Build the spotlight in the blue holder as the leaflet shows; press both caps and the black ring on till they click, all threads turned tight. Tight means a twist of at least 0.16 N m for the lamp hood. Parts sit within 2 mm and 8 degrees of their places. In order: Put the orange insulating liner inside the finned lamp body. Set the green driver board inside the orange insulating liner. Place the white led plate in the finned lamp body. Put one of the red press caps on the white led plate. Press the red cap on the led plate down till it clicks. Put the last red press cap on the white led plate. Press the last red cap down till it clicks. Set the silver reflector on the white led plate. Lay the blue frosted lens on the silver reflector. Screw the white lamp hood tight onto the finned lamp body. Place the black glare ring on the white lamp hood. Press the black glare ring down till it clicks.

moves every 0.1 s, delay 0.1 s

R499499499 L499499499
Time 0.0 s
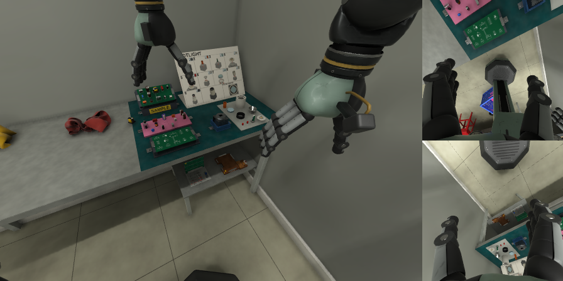C543 R545556307500600501400500509126t500425645i523574647m500574647r477574647e601482254 L467543360500600500600500491126t500576645i523426647m500426647r477426647e442482288 E505543

B503500503
L500500498 B510502510
R500500500 B521503520
L498502502 B531505531
B539507539
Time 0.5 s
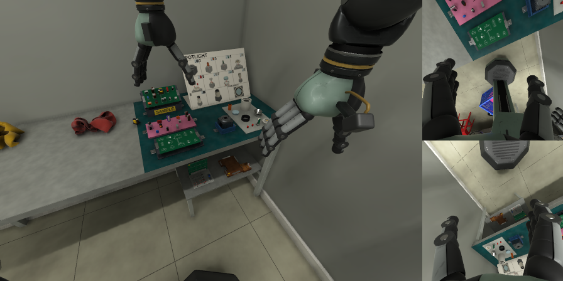C543 R545555308500600501400500509126t500425645i523574647m500574647r477574647e601483253 L467542361499600501600501491126t500576645i523426647m500426647r477426647e443482289 E505543

R498500501 B547509546
B551510551
B554510555
B554510555
B554511554
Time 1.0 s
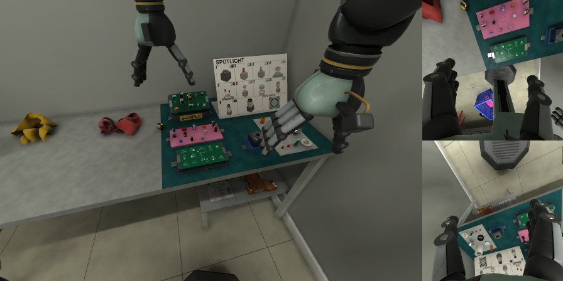C543 R545556307500600501400500509126t500425645i523574647m500574647r477574647e602482248 L467543360499600500600501491126t500576645i523426647m500426647r477426647e443482286 E505543

B551510551
B545509546
B539507540
B531505531
B522504522
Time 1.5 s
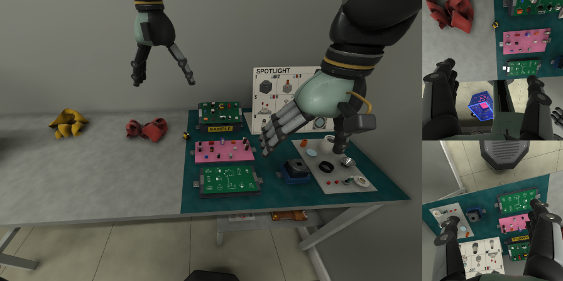C543 R545556307500600500400500509126t500425645i523574647m500574647r477574647e602482249 L467543359500600500600500491126t500576645i523426647m500426647r477426647e443481286 E505543

B511502512
hold
hold
hold
hold
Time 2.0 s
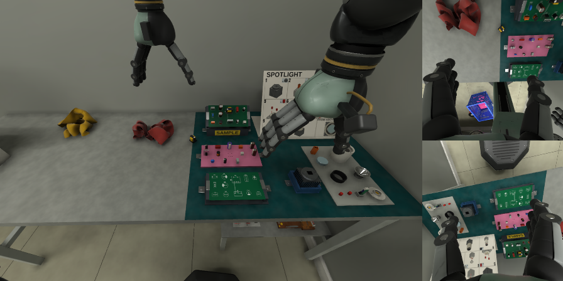C543 R545555307500600501400500509126t500425645i523574647m500574647r477574647e601482254 L467542360500600500600500491126t500576645i523426647m500426647r477426647e441481288 E505543

hold
hold
hold
hold
E498500
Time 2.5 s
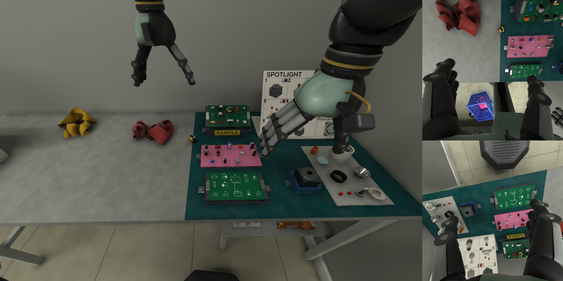C543 R545556307500600501400500509126t500425645i523574647m500574647r477574647e601482253 L467543360499600500600501491126t500576645i523426647m500426647r477426647e442482288 E505543

E482499
E454498
E419496
E390495
E373494
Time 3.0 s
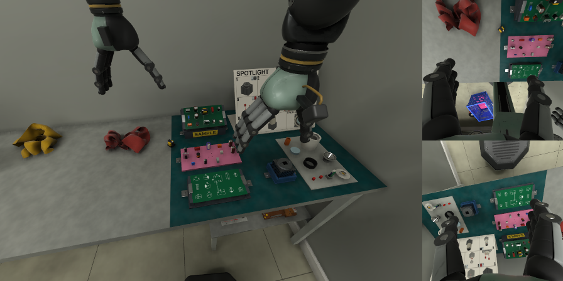C543 R527556315500600501401500487126t500425645i523574647m500574647r477574647e593483275 L440543350500600500599500513126t500576645i523426647m500426647r477426647e430482274 E493542

E372495
E388495
L500500499 E417496
hold
hold
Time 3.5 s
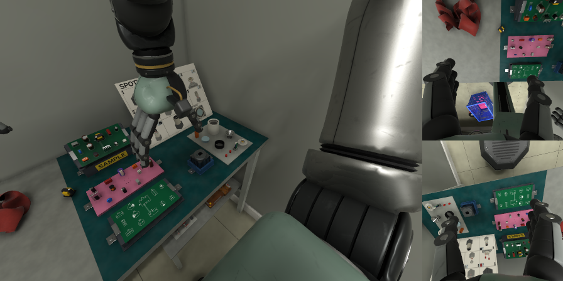C541 R476556317499600500423500436126t500425645i523574647m500574647r477574647e554483318 L384544299500600500577501564126t500576645i523426647m500426647r477426647e417482230 E460541

hold
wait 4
Ri500501499r500501499
Ri500508497r500508497
Ri500517492r500517492
Ri500524486r500524486
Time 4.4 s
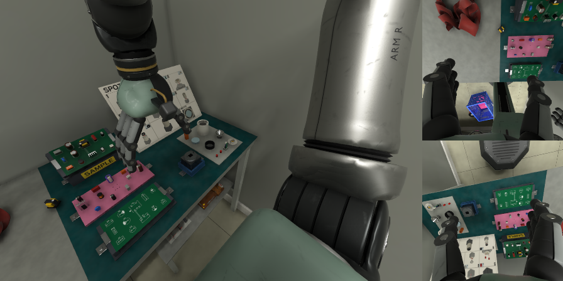C541 R470556315499600500428500431126t500425645i523575646m500574647r477575646e547483322 L379544291500600500572501569126t500576645i523426647m500426647r477426647e417483224 E456541

Ri500519487r500519487
Ri500514489r500514489
hold
hold
hold
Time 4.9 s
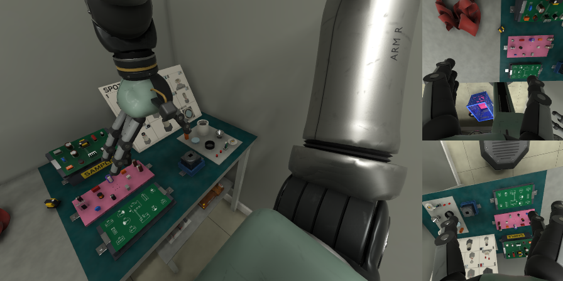C541 R470556315499600500428500431126t500424645i523600631m500574647r477600631e547483322 L379544291500600500572501569126t500576645i523426647m500426647r477426647e417483224 E456541

R500499499i500501499 L501498499
R500495499e498496500 L501495499e500497503
R501489499e498489501 L501489498e499491502
R501483499e498483501 L500483498e499484502
R501478499e498479500 L500478498e501480503
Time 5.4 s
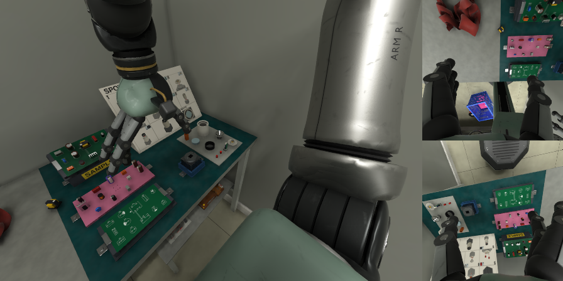C541 R470556315499600500428500431126t500424645i523602629m500574647r477602629e547483322 L379543291500600500572501569126t500576645i523426647m500426647r477426647e417482224 E456541

R500474499e498477498 L501474499e505479506
R500474499e498478498 L501474499e504480506
R501476499e498478499 L501476499e502481506
R501478498e498479500 L501479499e500482504
R500480498e498480501 L500481499e500481502
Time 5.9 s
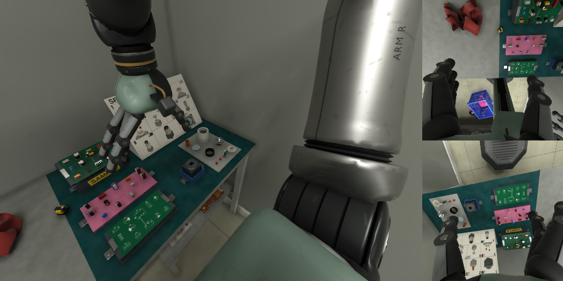C541 R470555315499600500428500431126t500424645i523602629m500574647r477602629e547483321 L379542291500600500572501569126t500576645i523426647m500426647r477426647e419482226 E456541

R500480499e498480501 L500480498e499481502
R501479499e498480501 L501479498e500481503
R501479499e498480500 L501479499e500481503
R500479498e498479500 L501479499e500481503
R500479498e498479501 L501479499e500480502
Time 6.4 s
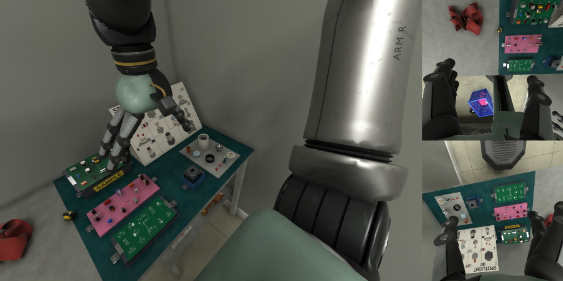C541 R470555315499600500428500431126t500424645i523602629m500574647r477602629e547483321 L379542291500600500572501569126t500576645i523426647m500426647r477426647e419482226 E456541

R501479499e498480501 L501480498e499481502
R501480499e498480501 L500480498e499481502
R500478499e498479500 L500478499e500481503
R500480499e498480501 L501480498e500480502
R501482499e498480502 L501482498e498480499
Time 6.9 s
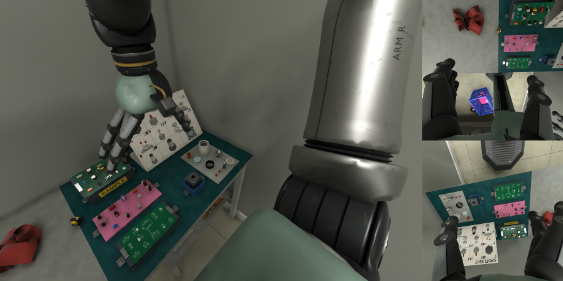C541 R470555315499600500428500431126t500424645i523602629m500574647r477602629e547483321 L379542291500600500572500569126t500576645i523426647m500426647r477426647e419482226 E456541

R501487498e498483504 L501487498e494483497
R501493498e498490503 L501493499e495491500
R500497499 L500498499
hold
hold
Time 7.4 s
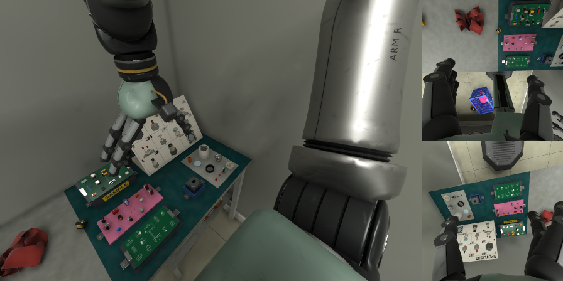C541 R470557315499600500428500431126t500424645i523602629m500574647r477602629e547483322 L379544291500600500572501569126t500576645i523426647m500426647r477426647e417483224 E456541

hold
R501500499
R501504503500499500500t500504500m500496500
R500510509500497500500t500507500m500493500
R500517516500495500500t500510500m500490500
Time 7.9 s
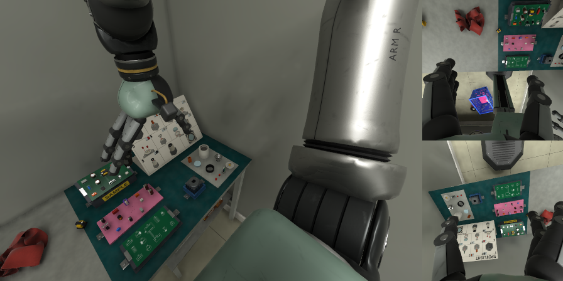C541 R470557316499600500428500430126t500425645i523602629m500573647r477602629e547484323 L379544291500600500572501569126t500576645i523426647m500426647r477426647e417483224 E456541

R500523521500493500500t500511500m500490500
R500527525500490500500t500509500m500489500
R500531529500488500500t500508500m500489500
R500532530500487500500t500506499m500489499e495512514
R499532530501486501500t500506499m500489499e494512513
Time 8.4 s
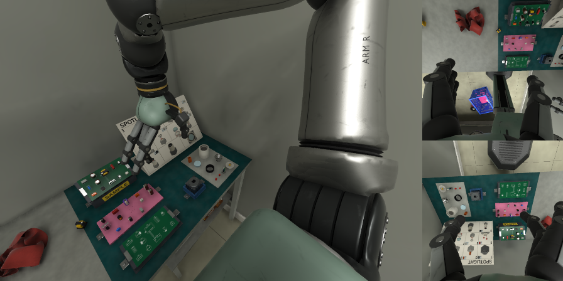C541 R470571328500600500440500420101t500439646i523602629m500557647r477602629e546490330 L379544291500600500572501569126t500576645i523426647m500426647r477426647e417483224 E456541

R499532530501485501500t500506500m500489500e493518518
R500533530500483500500t500507500m500489500e492523522
R500533531500483500500t500508500m500488501
R499533530501482501500t500509500m500488500
R499533530501481501500t500509500m500488500e492523518
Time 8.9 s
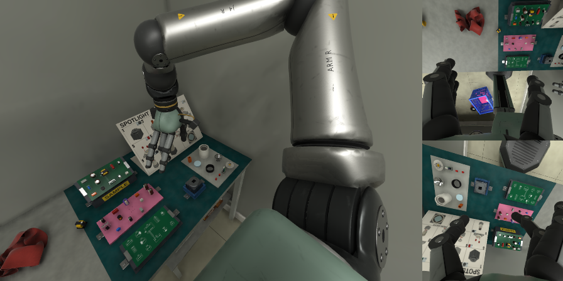C541 R469589345500600499466499406076t500447645i523602629m500541647r477602629e542499339 L379543291500600500572501569126t500576645i523426647m500426647r477426647e417482224 E456541

R500532530501481500500t500509500m500488500e491525519
R500532530500481500500t500509500m500488500e491527518
R499532530500482500500t500509500m500494500e491525515
R499533530501482501500t500509500m500495500e491528515
R499532529501482501500t500511500m500496500e491530515
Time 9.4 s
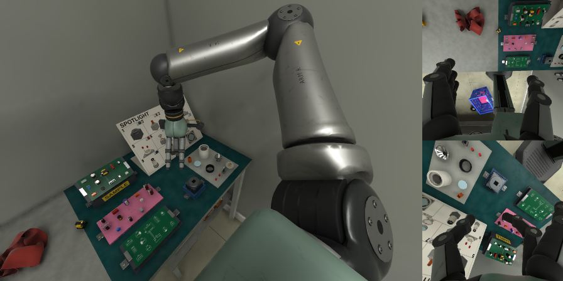C541 R469607363500600499500499400048t500459645i523602629m500525647r477602629e538512348 L379544291500600500572501569126t500576645i523426647m500426647r477426647e417482224 E456541

R500532529501482500500t500512500e489529513
R499532530501482500500t500512500e487529511
R499532531501483501500t500504499i500500501m500493498e487530510
R499533530500484501500t500516495i500498502m500475490r500497503e486529508
R499532530500485501500t500503499i500500501m500501500r500501500e484526506
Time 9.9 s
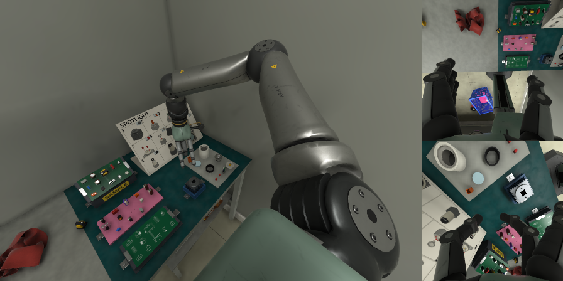C541 R468626380500600500533500406030t500472645i523603629m500520647r477602629e534528355 L379544291500600500572501569126t500576645i523426647m500426647r477426647e417482223 E456541

R499531528501487500500t500504499m500501500e483529505
R499529526501489500500t500499502m500514505
R499526522501490500500e483525502
R499522516501493501500i500502498e486521501
R500521509501495501500e488519500
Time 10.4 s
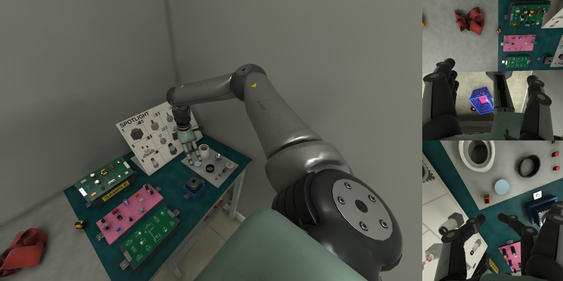C541 R468643396500600500554500416023t500478644i523601631m500519646r477601630e525542357 L379543291500600500572501569126t500576645i523426647m500426647r477426647e417482223 E456541

R500516504501497500500m500501500r500502498
R500511500500498500500
R500506498
R500503498
hold
